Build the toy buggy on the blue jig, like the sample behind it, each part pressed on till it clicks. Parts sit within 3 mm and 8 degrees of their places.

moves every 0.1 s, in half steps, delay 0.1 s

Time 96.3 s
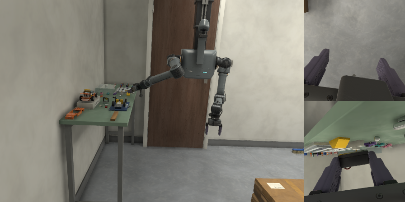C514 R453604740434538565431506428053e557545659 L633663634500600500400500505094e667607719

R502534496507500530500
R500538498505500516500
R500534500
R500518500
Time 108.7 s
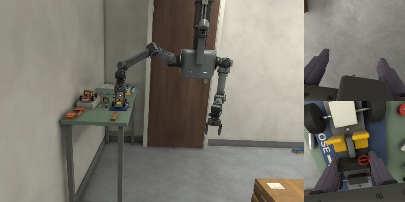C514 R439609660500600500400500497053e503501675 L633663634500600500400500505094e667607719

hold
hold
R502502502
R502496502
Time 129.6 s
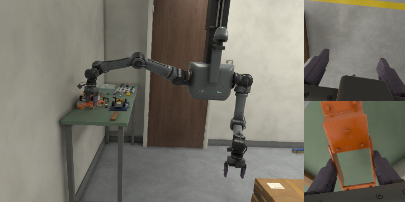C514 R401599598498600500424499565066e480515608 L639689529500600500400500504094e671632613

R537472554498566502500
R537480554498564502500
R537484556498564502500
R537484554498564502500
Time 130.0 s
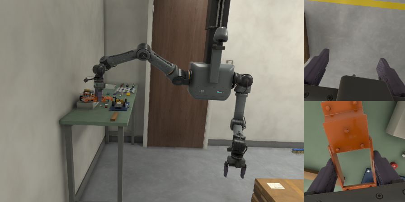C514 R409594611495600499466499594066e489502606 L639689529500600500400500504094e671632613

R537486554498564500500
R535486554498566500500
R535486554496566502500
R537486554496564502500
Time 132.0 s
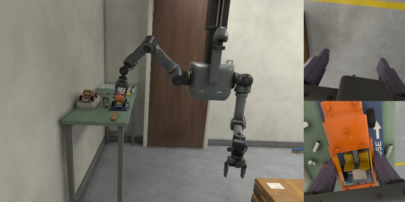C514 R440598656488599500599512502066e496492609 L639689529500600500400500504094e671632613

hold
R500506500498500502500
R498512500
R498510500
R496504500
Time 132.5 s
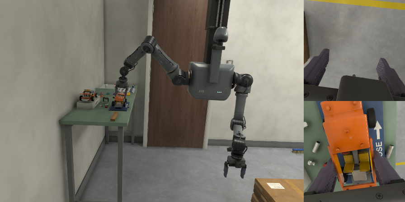C514 R440600656487599499599513502066e496493610 L639689529500600500400500504094e671632613

R496502500500500498500
R496502498500500496500
R496502498502500492500
R498504500501500488500
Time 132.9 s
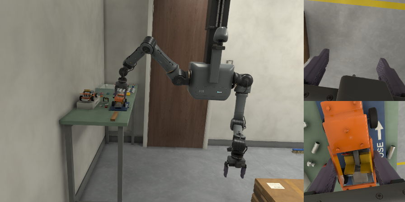C514 R439601656490599499599510502066e494494610 L639689529500600500400500504094e671632613

R498506500499500486500
R498508500499500488500
R500510500
R500510500
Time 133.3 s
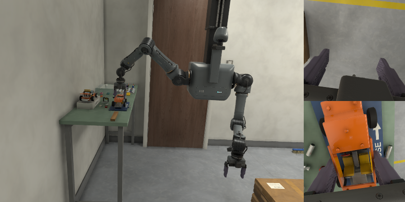C514 R439603656500600499600500502066e492496613 L639689529500600500400500504094e671632613

hold
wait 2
R500500500
hold
R500502500
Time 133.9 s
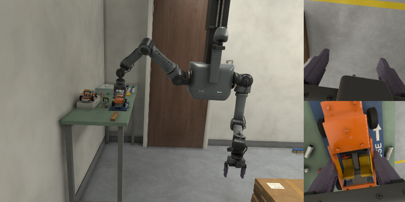C514 R439604656499600499600501502066e491496613 L639689529500600500400500504094e671632613

R500504500
R500508500
R500514500
R500518500
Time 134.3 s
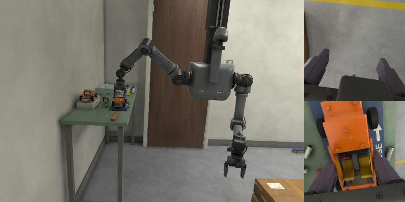C514 R439605656499600499600501502066e491497613 L639689529500600500400500504094e671632613

R500518500
R500514500
R500508500
R500508500
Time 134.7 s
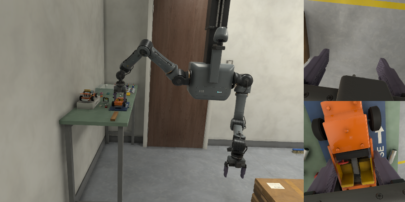C514 R439609656499600500600501502066e489498613 L639689529500600500400500504094e671632613

R500508500
R500506498
R500504498
hold
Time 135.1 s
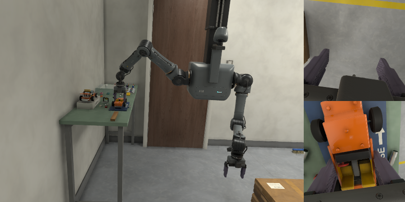C514 R439610656500600500600500502066e489499613 L639689529500600500400500504094e671632613

hold
R502510498498500500500
R504518498
R506524498498502500500
R506528498
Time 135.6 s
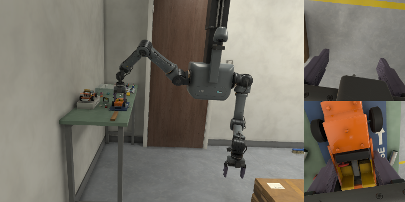C514 R439610656500600500600500502066e489499613 L638689529500600500400500504094e671632613

R508530498498502498500
R508532498
hold
hold
R504522498
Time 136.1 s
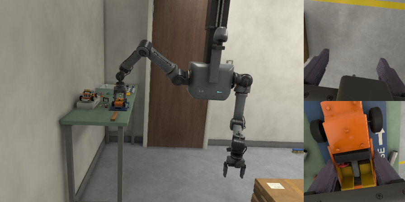C514 R439610656500600500600500502066e489499613 L638689529500600500400500504094e671632613

R502512498498500500500
R500506498
R500502498500500502510
R500500498500500502505
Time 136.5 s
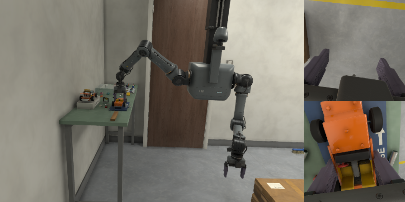C514 R439610656500600500600500502066e489499613 L639689529500600500400500504094e671633613

hold
hold
R500496500
R500472500
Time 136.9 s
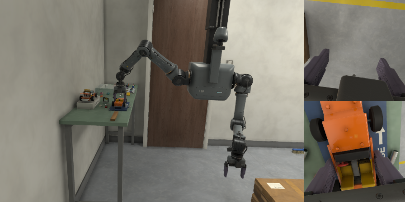C514 R439610656499600500600501502071e489499613 L639688529500600500400500504094e671632613

R504448500500494500500
R518448495500472500500
R534460490500450500468
R543478488500438498500
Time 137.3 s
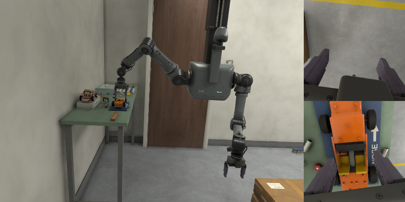C514 R443599655499600500597501523071e494494608 L639689529500600500400500504094e671632613

R545492488500432498500
R545498488500432500500
R543498486500432500500
R543500486500432500500
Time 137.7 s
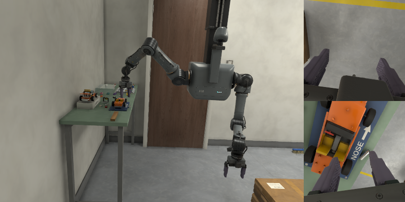C514 R453598652499600500573501568041e498496599 L639688529500600500400500504094e671632613

R543502488500434500500
R538506490500442500500
R530514493500452500500
R520528495500470500500
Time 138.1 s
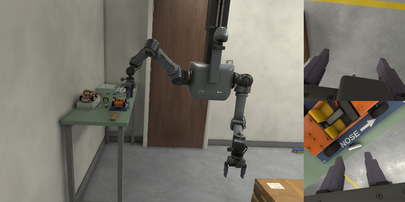C514 R462600649499600500536501593039e500499592 L639688529500600500400500504094e671632613

R510536498500486500500
R504526500500494498500
hold
R500500500
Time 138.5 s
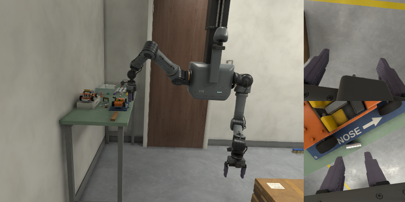C514 R463605649500600500530500596039e498501592 L639688529500600500400500504094e671632613

hold
R500502500
R500516500
R500532500
R500538500
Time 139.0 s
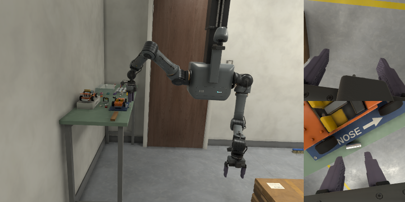C514 R463607649500600499530501595039e497503592 L639689529500600500400500504094e671632613

R498538500
R500534500
R500530500
R500524500502500502500
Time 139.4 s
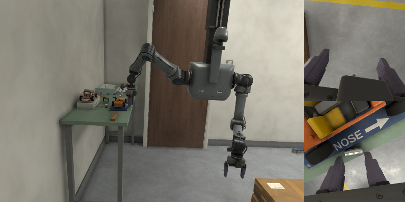C514 R463615649500600499530501595039e493506594 L639688529500600500400500504094e671632613

R500516500
R500508498500500500500
hold
hold
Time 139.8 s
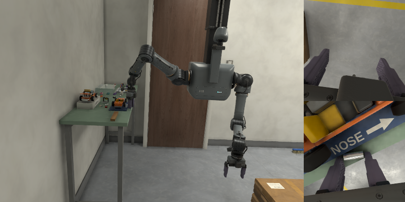C514 R463618649500600500530500595039e492507594 L639688529500600500400500504094e671632613

R500500502500500500461
hold
R500500500
hold
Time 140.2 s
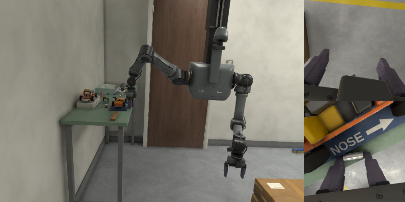C514 R463618649500600500530500595039e492507594 L639689529500600500400500504094e671632613

hold
hold
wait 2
R500480500
R500458498500498500500
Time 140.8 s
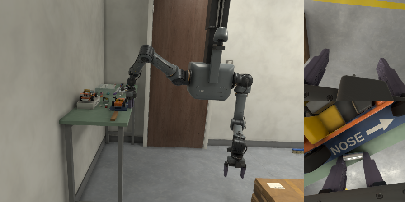C514 R463618649500600500530500595033e493507593 L639689529500600500400500504094e671632613

R500440490500492500500
R499430482500484500500e541464484
R496442458500466500500
R493462436500448500500
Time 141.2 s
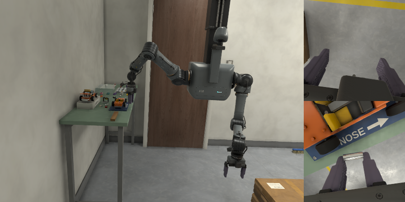C514 R463604646499600500520500598033e502500588 L639688529500600500400500504094e671632613

R492484426500440498500
R492498424500438500500
R492502426500436500500
R493504428500438500500
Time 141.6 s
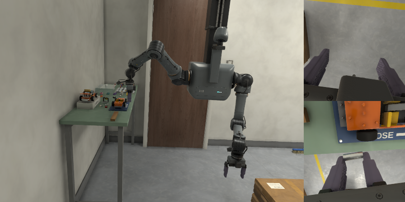C514 R461601629499600500474500596033e510501579 L639689529500600500400500504094e671632613

R493516432498442500500
R493530438498450500500
R494544456500464500500
R497552476500480500500
